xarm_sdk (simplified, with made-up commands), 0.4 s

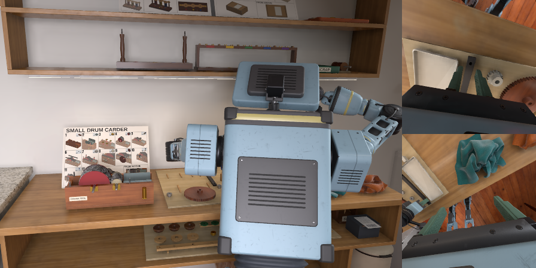R 381 -204 280, 0 0 -100, 0 -100 0, 110. L 341 84 38, -1 -1 -100, -33 94 0, 29. Base. Camera -1116 146 654, 97 9 -24, 10 -99 2
right.set_servo_cartesian([380.8, -204.5, 280.2, -180.0, 0.0, 0.0])
right.set_gripper_position(850)
left.set_servo_cartesian([340.8, 84.1, 37.6, -179.9, -0.8, -160.8])
left.set_gripper_position(222)
base.move(0.0, 0.0, 0.0)

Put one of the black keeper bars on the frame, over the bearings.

left.set_servo_cartesian([341.2, 84.0, 25.1, -179.8, -0.7, -160.5])
base.move(0.0, -0.1, 0.0)
